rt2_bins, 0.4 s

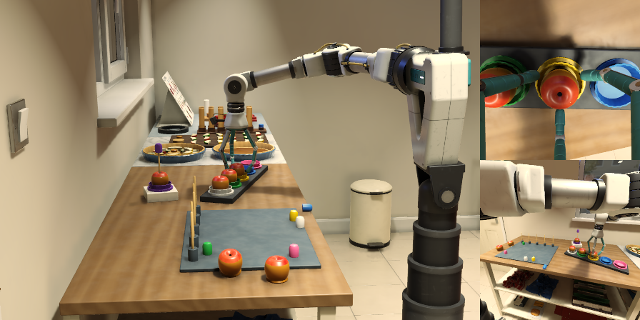R 515 -585 856, 0 0 -100, -73 -68 0, 66, tips 0 -39 200, 34 20 200, -34 20 200. Base. Camera 571 1597 1379, -3 -98 -22, -100 3 -1

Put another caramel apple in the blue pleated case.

0 128 129 144 128 128 128 151 128 125 128 130 129 128 126 129 128 128 128 128
